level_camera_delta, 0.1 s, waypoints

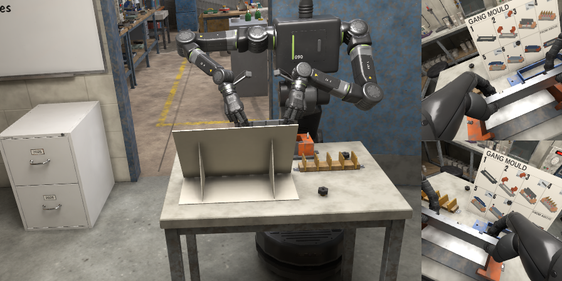R 101 615 1547, 34 94 -1, -2 0 -100, 9, tips 17 33 124, 24 57 126, 9 57 125, -10 43 56, -22 42 51. L 268 616 1544, -34 94 1, 2 -1 100, 9, tips 15 -34 124, 23 -58 125, 6 -59 125, -10 -43 56, -22 -42 51. Base. Camera 765, -3 40 92, 100 7 0

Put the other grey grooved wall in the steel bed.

R501497502500500500491t505534483i497483493m496484491r500500500l501499501 L501498502500500500491t507468485i497517493m499516492r500500500l501501501 B500500500
